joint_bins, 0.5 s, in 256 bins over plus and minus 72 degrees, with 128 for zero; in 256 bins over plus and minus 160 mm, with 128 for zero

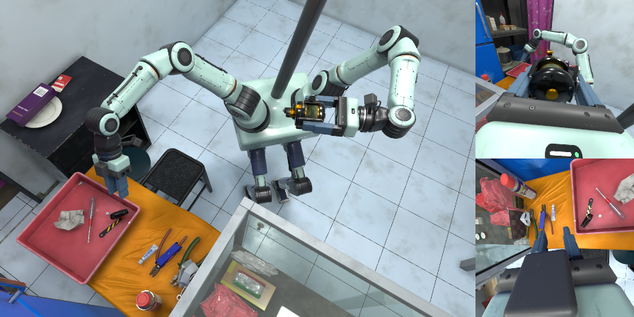R joints -49 -28 -79 73 -19 62 -5, 214 -638 289, 50 -11 -86, -61 -75 -27, 34. L joints -18 5 14 90 61 82 84, 208 -90 508, -41 -91 -10, -91 41 -5, 76. Torso joints 153. Camera 632 -415 1158, -45 15 -88, 24 97 4

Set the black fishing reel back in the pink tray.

151 120 169 128 137 144 126 92 119 129 133 122 110 118 139 100 129
